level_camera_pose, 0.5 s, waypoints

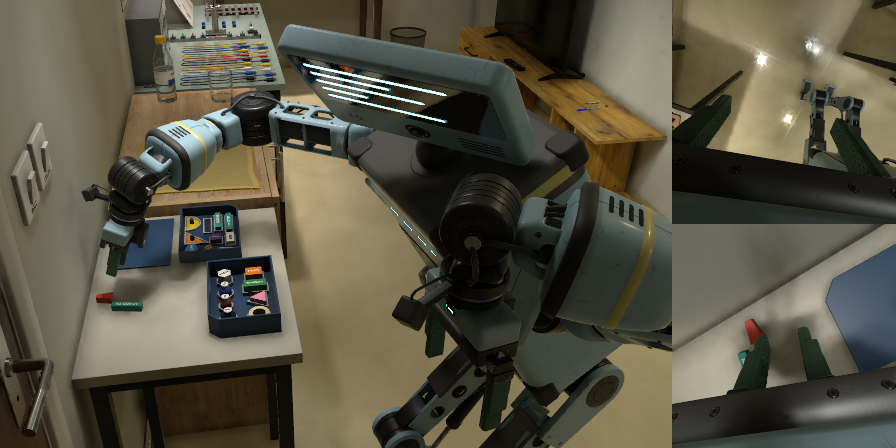R -446 798 1164, -32 95 4, 12 0 99, 32. L 140 545 569, 0 100 0, -37 0 93, 110. Base. Camera 1641, 0 52 86, 100 0 0
R388700541468595504512500599032 L535636392500600500463500593110 B500500500

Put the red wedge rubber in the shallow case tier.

R382703530462593496491501600032
